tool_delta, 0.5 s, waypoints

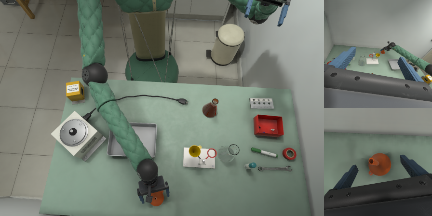R -37 1087 -43, 13 84 -53, -97 0 -24, 110. L 363 608 572, -31 24 -92, -95 -3 31, 110. Camera 1149, 0 94 35, 100 1 0

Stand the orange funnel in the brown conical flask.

R483499542500501500489 L500500500500500500500
